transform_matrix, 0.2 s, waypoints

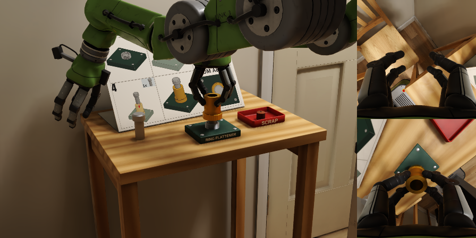R 529 -1 98, 0 0 -100, -76 -65 0, 22, tips 19 -19 145, 18 19 145, -18 19 145, -18 -19 145. L 554 358 117, 28 32 -91, 75 -66 0, 50, tips 18 33 147, 18 -33 147, -18 -33 147, -18 33 147. Base. Camera -423 559 448, 85 -41 -34, -44 -90 -3
right matrix: 0.650 -0.760 -0.004 0.529 -0.760 -0.650 0.000 -0.001 -0.002 0.003 -1.000 0.098; gripper: 0.022; thumb: 0.019 -0.019 0.145; index: 0.018 0.019 0.145; middle: -0.018 0.019 0.145; ring: -0.018 -0.019 0.145
left matrix: 0.602 0.749 0.277 0.554 0.677 -0.663 0.320 0.358 0.424 -0.005 -0.906 0.117; gripper: 0.050; thumb: 0.018 0.033 0.147; index: 0.018 -0.033 0.147; middle: -0.018 -0.033 0.147; ring: -0.018 0.033 0.147
base: 0.000 0.000 0.000

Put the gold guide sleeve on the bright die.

right matrix: 0.650 -0.760 0.000 0.530 -0.760 -0.650 -0.002 -0.001 0.001 0.002 -1.000 0.094; gripper: 0.007; thumb: 0.018 0.002 0.136; index: 0.018 -0.012 0.130; middle: -0.018 -0.010 0.131; ring: -0.018 0.012 0.130
left matrix: 0.602 0.749 0.278 0.553 0.677 -0.663 0.320 0.359 0.423 -0.004 -0.906 0.117; index: 0.018 -0.034 0.147
